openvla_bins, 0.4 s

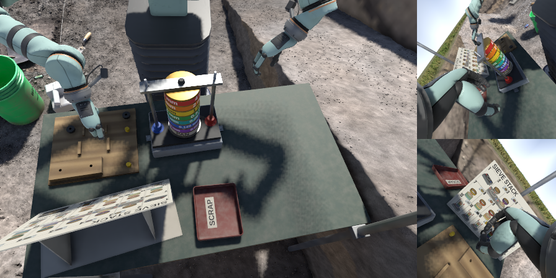R -310 -20 741, -4 47 88, 34 84 -43, 4, tips 15 26 91, 16 49 92, 5 37 55. L 167 -212 755, -4 46 89, 86 -44 26, 42, tips 13 -12 104, 18 -67 105, 3 -67 105. Base. Camera 1587, 4 -46 -89

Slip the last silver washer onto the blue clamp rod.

169 79 90 131 111 93 0 128 128 128 128 128 128 128 128 128 128 128 128 128 128 128 133 128 128 128 128 128 128 128 128 128 128 128 128
